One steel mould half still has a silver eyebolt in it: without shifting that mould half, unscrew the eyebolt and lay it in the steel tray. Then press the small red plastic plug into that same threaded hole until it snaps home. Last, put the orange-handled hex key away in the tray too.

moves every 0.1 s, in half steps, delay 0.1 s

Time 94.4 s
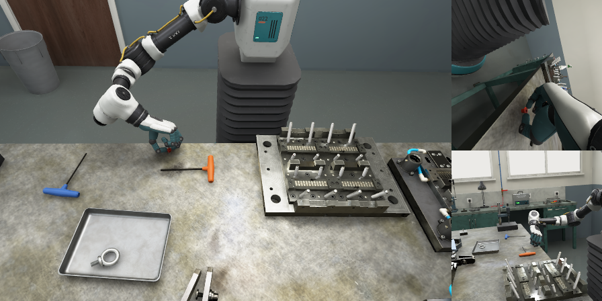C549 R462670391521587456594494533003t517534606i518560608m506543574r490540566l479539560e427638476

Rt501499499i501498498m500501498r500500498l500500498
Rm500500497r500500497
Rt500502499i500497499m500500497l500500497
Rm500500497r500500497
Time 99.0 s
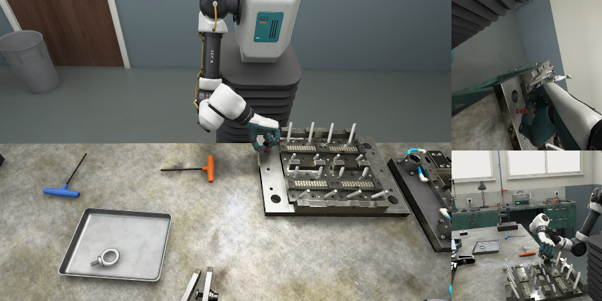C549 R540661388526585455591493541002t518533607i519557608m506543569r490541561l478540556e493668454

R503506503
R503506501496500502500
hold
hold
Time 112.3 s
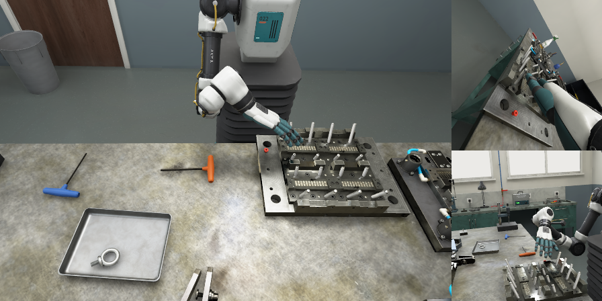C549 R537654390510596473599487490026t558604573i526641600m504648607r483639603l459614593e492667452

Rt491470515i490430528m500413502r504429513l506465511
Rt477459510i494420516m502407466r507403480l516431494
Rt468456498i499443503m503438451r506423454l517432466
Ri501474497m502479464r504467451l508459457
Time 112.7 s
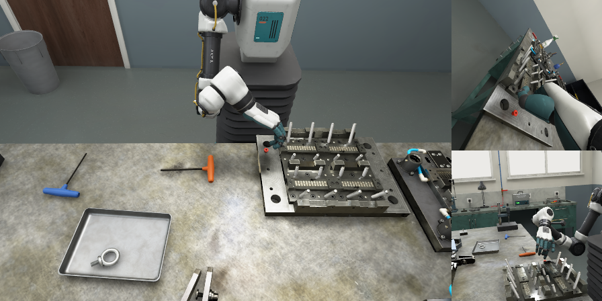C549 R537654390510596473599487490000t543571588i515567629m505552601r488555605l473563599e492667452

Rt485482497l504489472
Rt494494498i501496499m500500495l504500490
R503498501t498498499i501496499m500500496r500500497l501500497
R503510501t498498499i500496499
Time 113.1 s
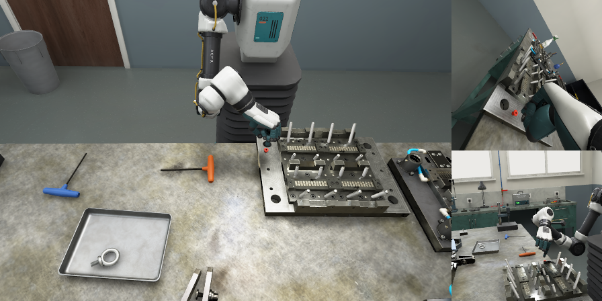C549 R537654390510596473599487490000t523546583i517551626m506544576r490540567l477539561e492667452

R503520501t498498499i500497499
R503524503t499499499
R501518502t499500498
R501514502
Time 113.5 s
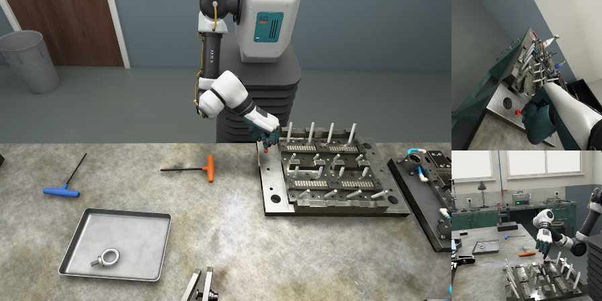C549 R537658390510596473599487490000t522544581i517548625m506543574r490540566l478539560e492668454

R501510502
R503510501
R502512504
R502512504
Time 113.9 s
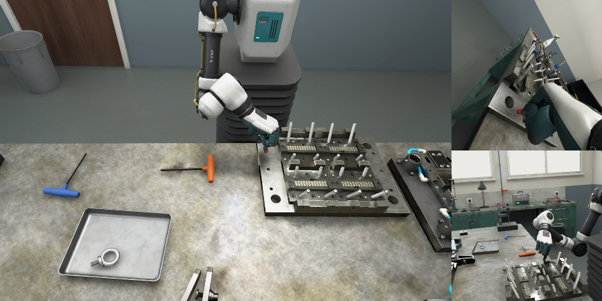C549 R537659389511595472599486490000t521544580i517548624m506543574r490540566l478539560e492668455

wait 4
R501508508
R502508510
hold
R502508510
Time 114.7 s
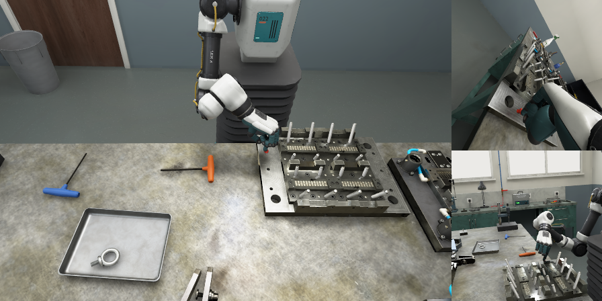C549 R537660389511595471598486490000t521544580i517548625m506543574r490540566l478539560e492669456

hold
hold
R503508512
Ri500499500
R503506512
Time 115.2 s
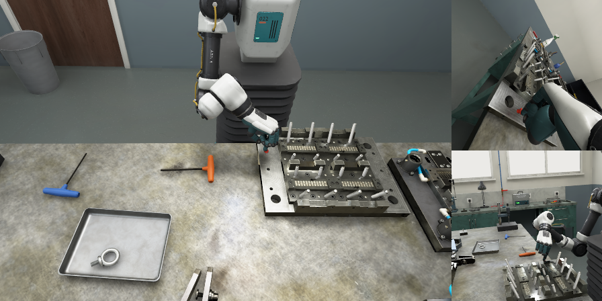C549 R537660389510595471598486490000t521544580i517548625m506543574r490540566l478539560e492669456

R503506512
hold
R502508510
R500510506
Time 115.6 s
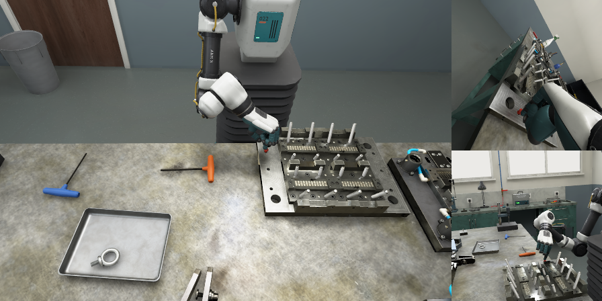C549 R537659390511595471598486490000t521544580i517547624m506543574r490540566l478539560e492669456

Ri500501500
Ri500502501
hold
hold
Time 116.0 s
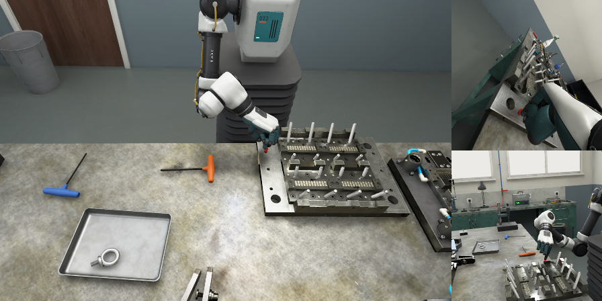C549 R538659391511595472598486490000t521544580i517546624m506543574r490540566l478539560e492669456

Ri500503501
hold
R501510502
R501508502i499503501
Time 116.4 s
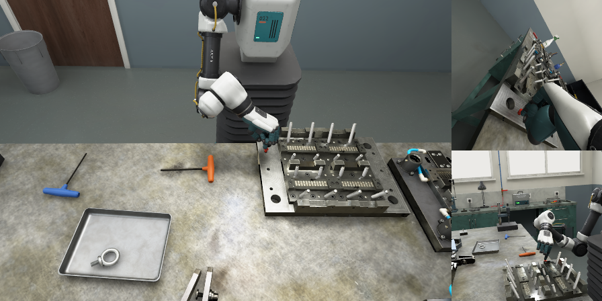C549 R537659391511595472598486490000t521544580i518547624m506543574r490540566l478539560e492669456

R501506502
R501504502
R503502501
R503500501i500503501
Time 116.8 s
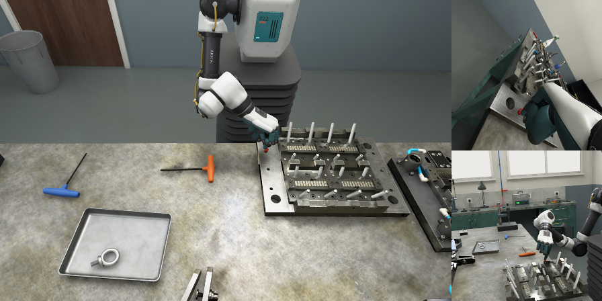C549 R537659391511595472599486490000t521544580i517548625m506543574r490540566l478539560e492669456

hold
R503498501
hold
R503500501
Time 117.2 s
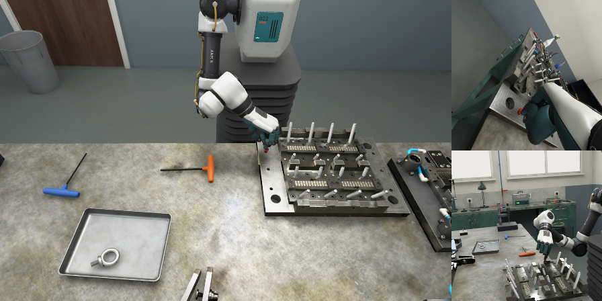C549 R537659390510596473599486490000t521544580i517549625m506543574r490540566l478539560e492669455

Ri499501500
hold
R501498502
Ri499503501
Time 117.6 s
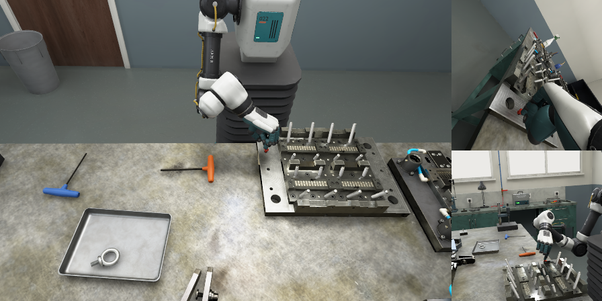C549 R537659390510596473599486490000t521544580i517548624m506543574r490540566l478539560e492669455

R498494501i499504501
R499490503
R501482502i500498499
R503476503i501496499
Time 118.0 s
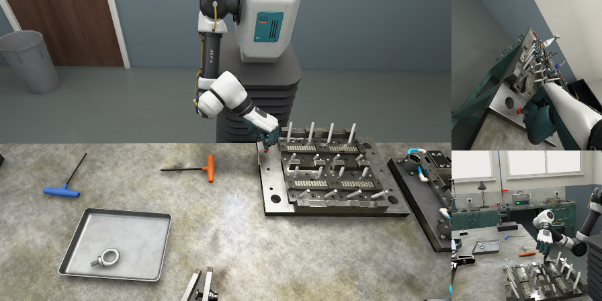C549 R537658390510596473599487490000t521544580i517552625m506543574r490540566l478539560e492668455

R503474501
R501476502i501496499
R501484502i500499500
hold
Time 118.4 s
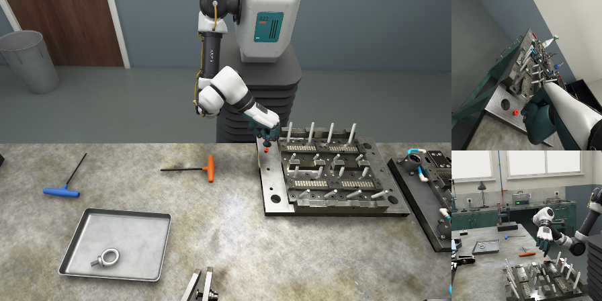C549 R537654390510596473599487490000t521544580i518547624m506543574r490540566l478539560e492667452

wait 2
Rt500500504i499505501
Rt499496522i498521504
Rt496476541i497542503
Rt495453540i497552499l501500500
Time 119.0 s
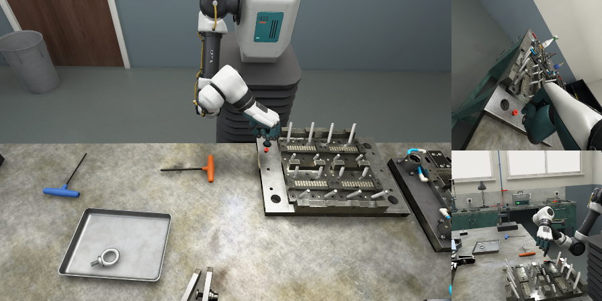C549 R537654390510596473599487490000t520544592i516556627m506543574r490540566l478539560e492667452

Rt496450523i500542496
Rt498463504
Rt499483497
hold
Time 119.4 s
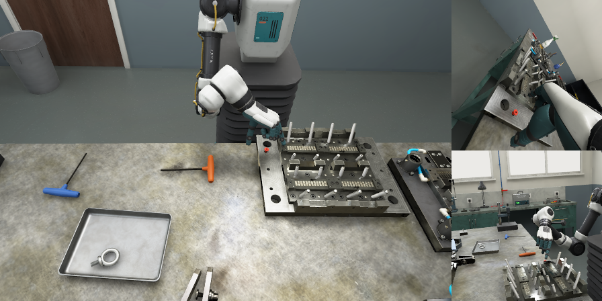C549 R537654390510596473599487490066t516492624i515603625m506543574r490540566l478539560e492667452

hold
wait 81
Rt500508501i499496501
Rt500516501i499488501
Rt500516498i500488501
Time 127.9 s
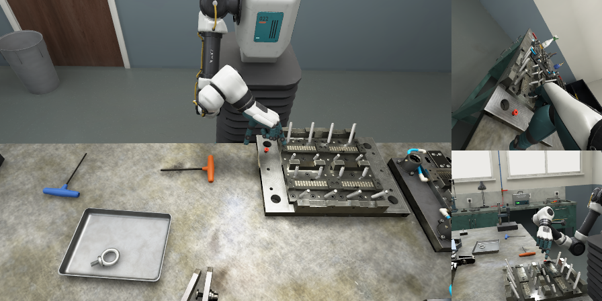C549 R537654390510596473599487490069t515489623i515603625m506543574r490540566l478539560e492667452

Rt500513492i500491499
Rt500513484i500492490
Rt501510485i500489484
Rt501512489i501489483
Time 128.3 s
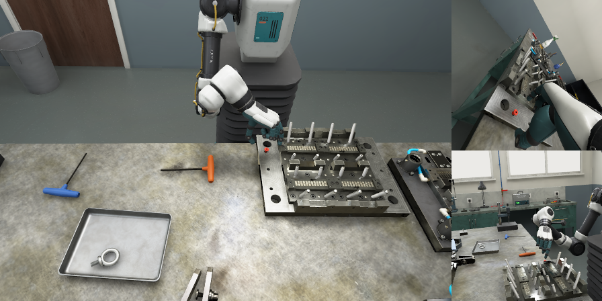C549 R537654390510596473599487490041t515509617i515588624m506543574r490540566l478539560e492667452

Rt501512496i501490490
Rt501511499i502490497
Rt501509500i501488500
Rt500502498i501495498m500500499r500500499l501500499
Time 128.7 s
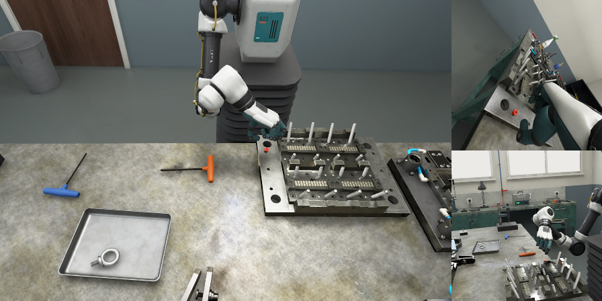C549 R537654390510596473599487490020t517524607i516574608m506543574r490540566l478539560e492667452

Rt500495500i501497500m500501500r500499500l501500500
Rt500501500i500496499m500500501r500500501
Rt501508497i503485494m500500498r500500499l500501498
Rt500499500i500498500m500499500r500501500l500501500
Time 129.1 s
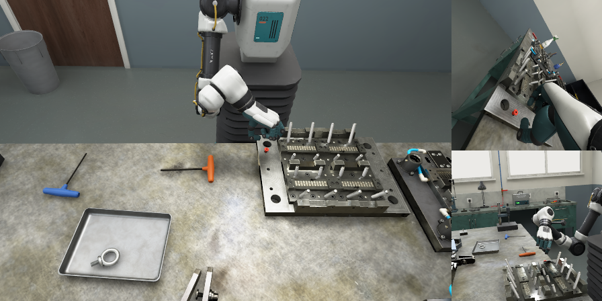C549 R537654390510596473599487490016t517524606i518567608m506544574r490540566l479539560e492667452

Rt500503499i500497500
Rt500499502i498507504m500500501r500500501l500500501
hold
hold
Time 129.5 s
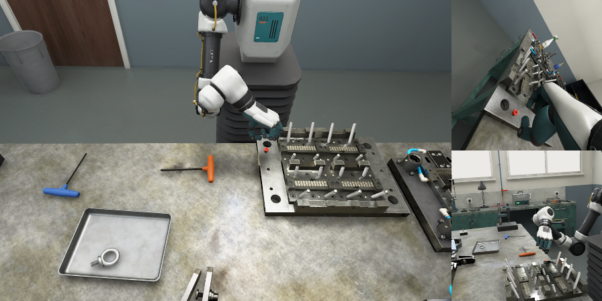C549 R537654390510596473599487490008t517529606i518561607m506543574r490541566l479540560e492667452

Ri500501500
hold
R503496501498498501500
R503496501498496501500
R503496501496492502500
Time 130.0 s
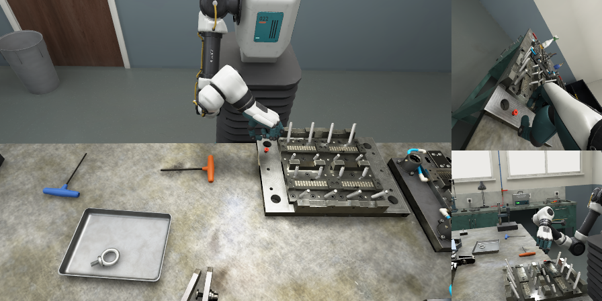C549 R537654390510596472599487491010t517529607i518564608m506543574r490540566l478539560e492667452

R505498502494488500500
R505498502492484501500
R507500501490482502500
R504502500490480502500
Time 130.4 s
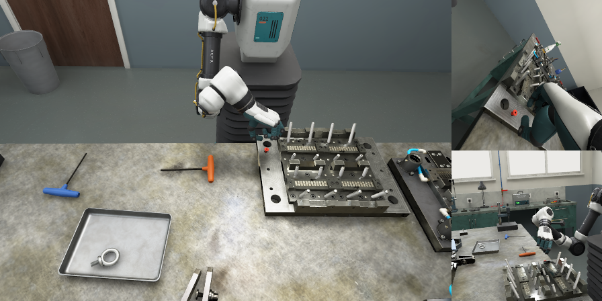C549 R538654390512594469599487499010t517529607i518564608m506543574r490540566l478539560e492667451

R506504500487478501500
R504506500487476501500
R506508500487474501500
R506510500488476503500
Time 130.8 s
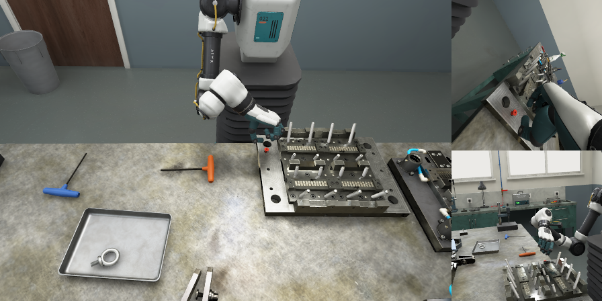C549 R538655390516592464598488514010t517529607i518564608m506543574r490540566l478539560e493667451

R506510500488476503500
R506510500488478503500
R504512500489478500500
R504512500490482502500
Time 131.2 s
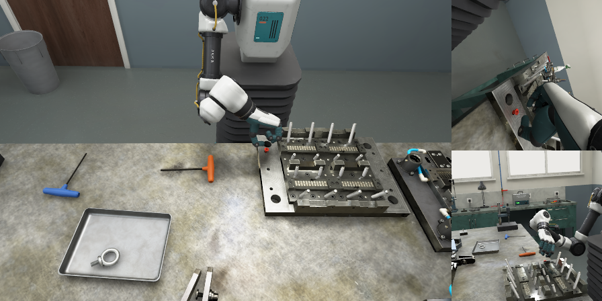C549 R539657389521589460595492530010t517529607i518564608m506543574r490540566l478539560e493667451

R503512501492484501500
R504508500494488500500
R503508501496492500500
R503506501
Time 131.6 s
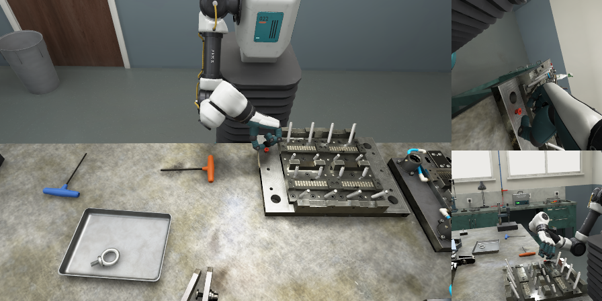C549 R540660389525587458591493540010t517529607i518564608m506543574r490540566l478539560e494667452

R501506502
hold
R501502502
R503504501
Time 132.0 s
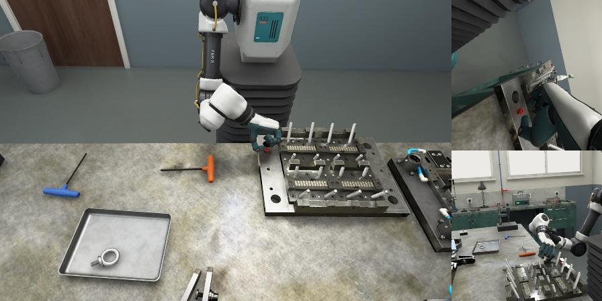C549 R540661388525587458591494541010t517529607i518564608m506543574r490540566l478539560e493667453

R503510501
R503510503
R502510504
hold
